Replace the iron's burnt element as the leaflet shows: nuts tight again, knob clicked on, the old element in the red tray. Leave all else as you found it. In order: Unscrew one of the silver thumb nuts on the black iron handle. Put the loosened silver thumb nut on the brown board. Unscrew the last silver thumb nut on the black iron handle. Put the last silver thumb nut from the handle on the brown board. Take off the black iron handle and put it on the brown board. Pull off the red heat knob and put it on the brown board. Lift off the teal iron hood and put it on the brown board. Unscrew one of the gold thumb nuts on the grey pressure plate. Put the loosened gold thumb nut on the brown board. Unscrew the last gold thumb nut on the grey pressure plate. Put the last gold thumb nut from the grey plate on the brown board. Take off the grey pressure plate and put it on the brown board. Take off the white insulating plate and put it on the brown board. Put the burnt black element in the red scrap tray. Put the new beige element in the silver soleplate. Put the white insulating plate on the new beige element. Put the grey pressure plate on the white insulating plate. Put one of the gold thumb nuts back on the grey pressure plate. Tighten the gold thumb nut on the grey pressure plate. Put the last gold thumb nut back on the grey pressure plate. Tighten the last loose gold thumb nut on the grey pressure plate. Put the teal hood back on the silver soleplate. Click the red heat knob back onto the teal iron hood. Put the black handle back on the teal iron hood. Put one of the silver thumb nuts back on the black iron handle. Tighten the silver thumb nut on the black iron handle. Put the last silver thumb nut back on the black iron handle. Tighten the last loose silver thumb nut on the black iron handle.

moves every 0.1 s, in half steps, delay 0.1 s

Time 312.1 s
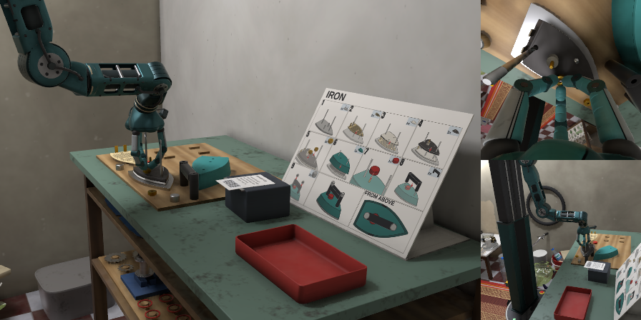C515 R441593588501600500567499426008t500486652i510506650m490506650e398525536

R500514500499410502500i505503503
R500504500i505503504m496502504
R500504500499528502500i506503504
R500504500499586502500m495503503
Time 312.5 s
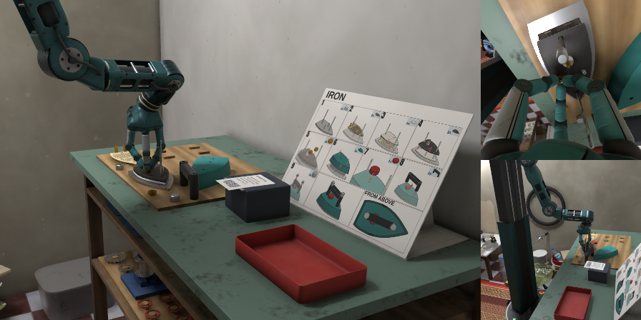C515 R441593588501600500594499465010t500486652i512507653m489507653e406522542

R499504497500616500500i500500499m499500500
R496506498502618501500i498499498
R496516498503586499500i497499498m502499498
R499526502
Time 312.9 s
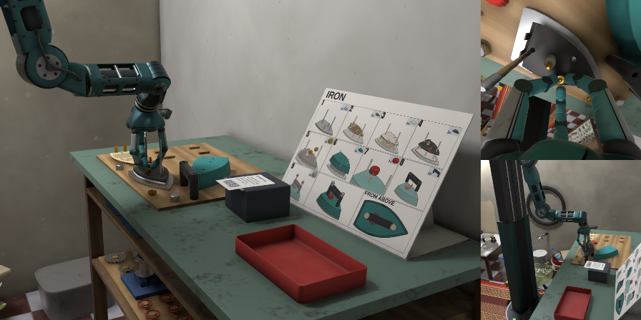C515 R441593588499600500542500409013t500486652i513508653m487508654e397525535

R502524501501468498500
R500522500498410499500
R500520500497380501500m502499500
R500518500497378501500
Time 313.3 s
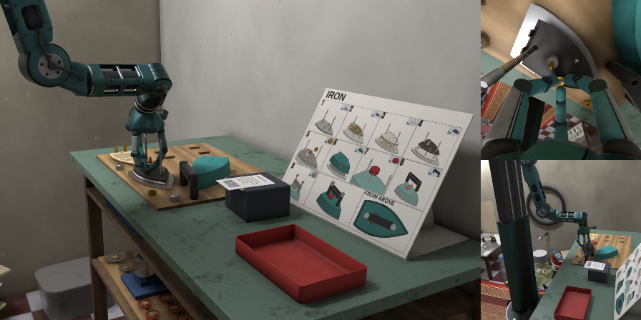C515 R441594588501600500567499426012t500487652i512507652m487508652e398525536

R500508500499410502500i500500501
R500500500t500500501m503498499
R500500500499528502500
R500502500499586502500t500500501
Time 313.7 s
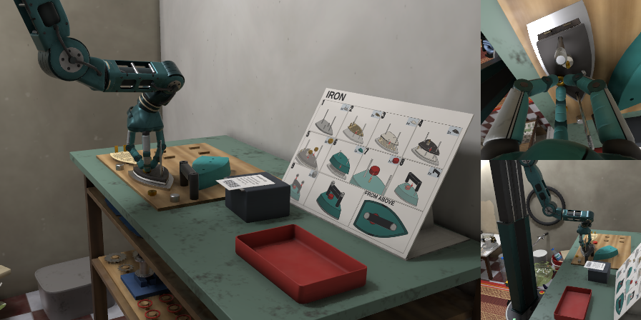C515 R441593588501600500594500465012t500486653i512507653m488507653e406522542

R496504498499618502500
R496506498500618500500
R498516499501586498500t500500499
R500526500501538498500m499500500
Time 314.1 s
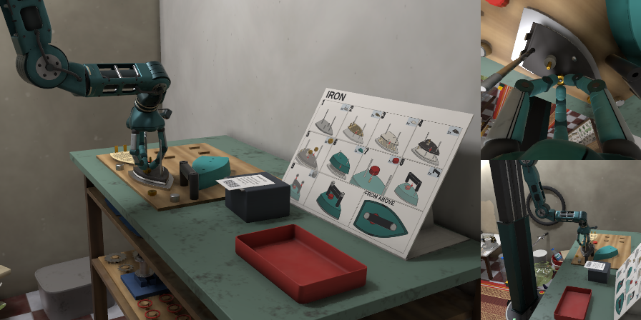C515 R441593588500600500542500409010t500486653i512507653m489506652e397525535

R500524500500468500500
R500524500500410500500
R502524501500378500500
R502520501499378502500m499501502
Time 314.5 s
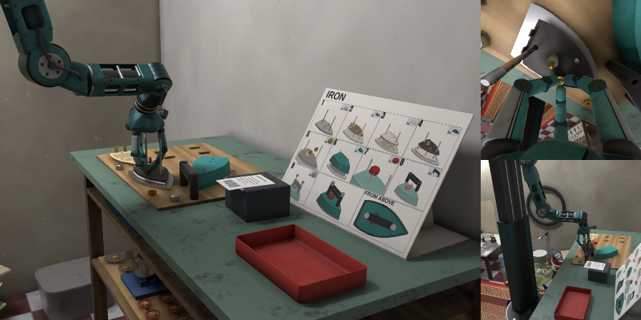C515 R441593588501600501567500425011t500486652i512507652m489507651e399525536

R500512500499410502500
R500502500499450502500m499501503
R500500500499478502500t500500501
Rm498501502
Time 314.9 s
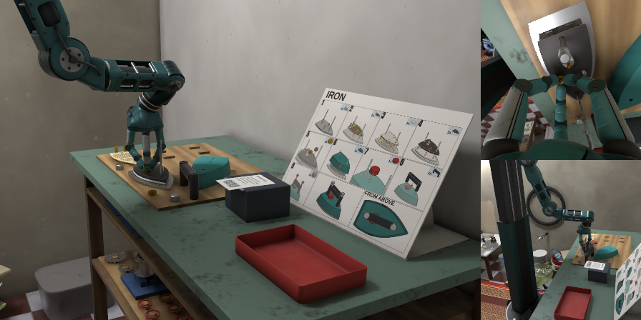C515 R441593588500600501595500470011t500486652i512507653m488507653e406522543

hold
Rm500500499
Rm501500499
hold
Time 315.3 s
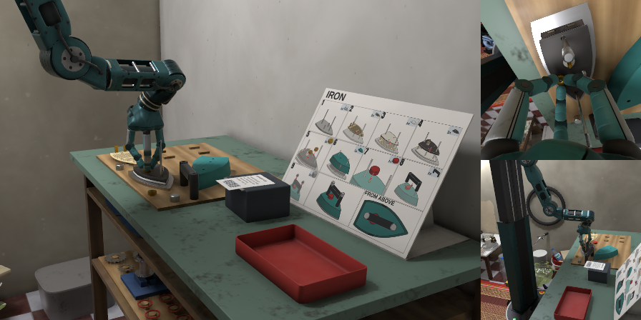C515 R441592588500600500596500471012t500486653i512507653m488507653e407522543

R500508500500526500500
R500508500498574499500
R498506499498610499500
R498504499500622500500
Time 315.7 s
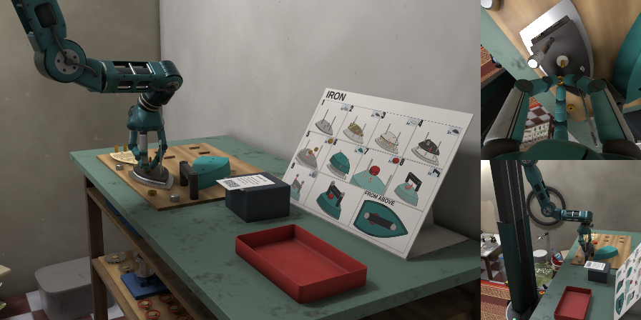C515 R441593588500600499581500442012t500486653i512507653m488507653e404523541

R498510499503604499500
R500522500503566499500
R500526500501504498500
R500524500500436500500t500500499
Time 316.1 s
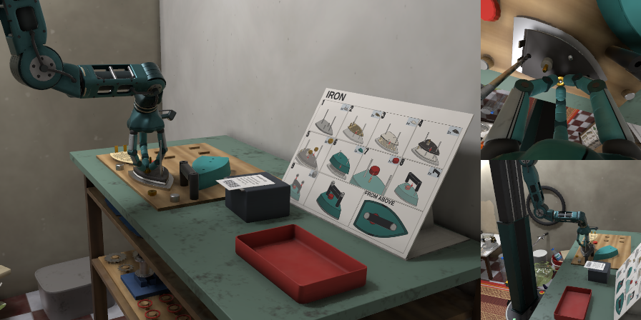C515 R441593588500600500533500406011t500486653i512507652m487507653e395526533

R500524500500390500500m501499499
R500522500499374502500
R497516501499394502500
R498504499499430502500
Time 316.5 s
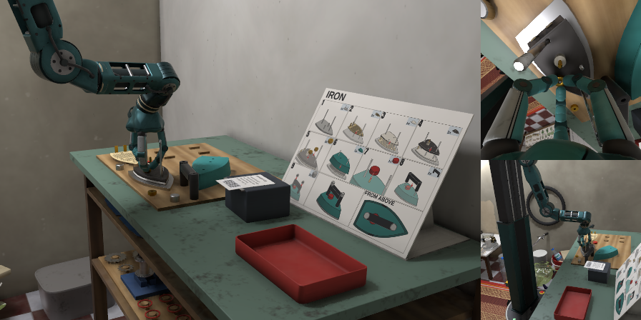C515 R441593588501600501587500451011t500486652i511506651m487507652e403523540

R498500499499492502500t500501500
R500500500497560501500i501501502m502499500
R498502499500606500500i500500501m501500500
R496504498500624500500i500500499
